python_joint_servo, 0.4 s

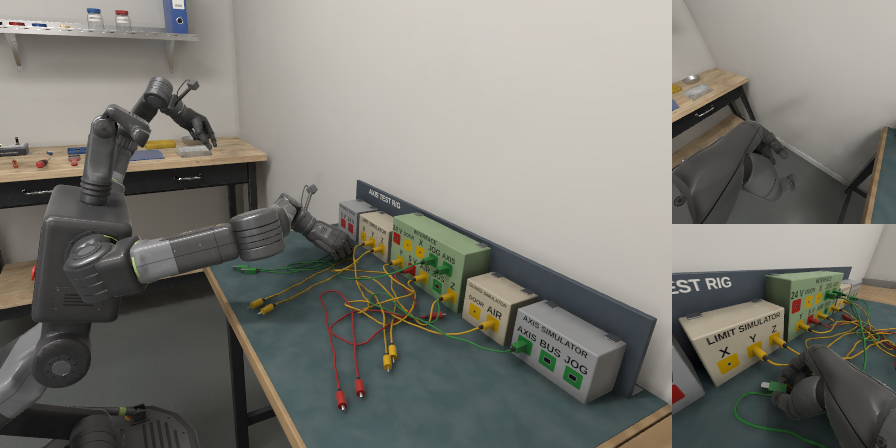R joints 121 24 -107 90 51 -84 144, 705 -131 14, 55 19 -81, 45 -89 9, 1, tips 18 36 124, 20 60 126, 6 44 69, -9 40 61, -20 40 55. L joints 162 64 -90 114 90 -111 108, 438 315 271, 39 -27 -88, -56 -83 1, 14, tips 15 -26 125, 15 -67 125, 6 -43 74, -10 -40 66, -21 -39 60. Torso joints 119. Base. Camera 147 -1123 531, 44 83 -35, 89 -46 2
right.servo_j([2.118, 0.420, -1.869, 1.570, 0.882, -1.472, 2.518])
right.gripper.move(0.001)
right.move_thumb(0.018, 0.036, 0.124)
right.move_index(0.020, 0.060, 0.126)
right.move_middle(0.006, 0.044, 0.069)
right.move_ring(-0.009, 0.040, 0.061)
right.move_little(-0.020, 0.040, 0.055)
left.servo_j([2.829, 1.111, -1.565, 1.991, 1.568, -1.944, 1.880])
left.gripper.move(0.014)
left.move_thumb(0.015, -0.026, 0.125)
left.move_index(0.015, -0.067, 0.125)
left.move_middle(0.006, -0.043, 0.074)
left.move_ring(-0.010, -0.040, 0.066)
left.move_little(-0.021, -0.039, 0.060)
torso.move(0.119)
base.move(0.000, 0.000, 0.000)

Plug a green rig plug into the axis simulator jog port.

right.servo_j([2.131, 0.425, -1.861, 1.577, 0.895, -1.487, 2.505])
right.gripper.move(0.000)
right.move_thumb(0.018, 0.060, 0.115)
right.move_index(0.020, 0.036, 0.116)
right.move_middle(0.006, 0.044, 0.065)
right.move_ring(-0.009, 0.041, 0.057)
right.move_little(-0.021, 0.040, 0.053)
left.servo_j([2.830, 1.111, -1.564, 1.990, 1.569, -1.945, 1.880])
left.move_thumb(0.015, -0.026, 0.124)
left.move_little(-0.021, -0.040, 0.059)
